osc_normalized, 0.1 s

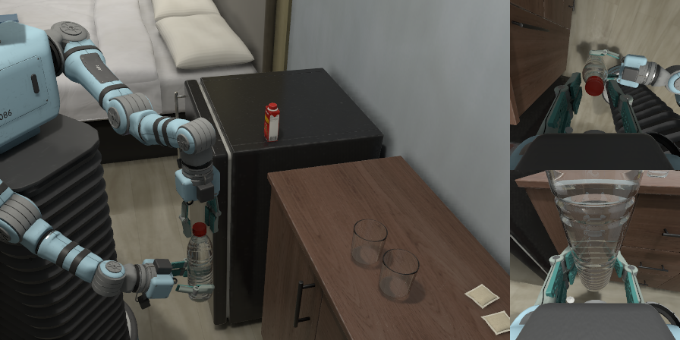R 538 60 778, 53 75 -40, 82 -58 -1, 56. L 538 57 953, 0 0 -100, -50 -86 0, 46. Camera 1050 -658 1717, -38 72 -57, 87 49 4

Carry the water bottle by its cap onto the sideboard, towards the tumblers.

[0.000, 0.000, 0.000, 0.000, 0.000, 0.000, 0.16, -0.004, 0.004, 0.004, -0.037, -0.050, -0.023, 0.23]
